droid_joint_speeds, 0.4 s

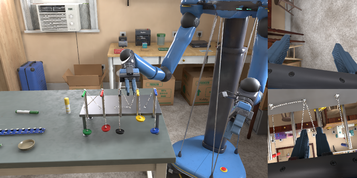R joints 15 27 100 46 -91 -45, 665 -205 217, 57 60 -56, -73 69 -1, 19. L joints 4 4 122 3 -76 106, 591 239 138, 77 0 -64, -61 -34 -72, 94. Torso joints 584. Camera 1375 388 636, -71 -58 -40, -63 78 0

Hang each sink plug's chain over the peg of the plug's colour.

[-0.12, 0.03, -0.21, -0.07, 0.20, -0.06, 0.79, 0.00, 0.00, 0.00, 0.00, 0.00, 0.00, 0.00, 0.000]
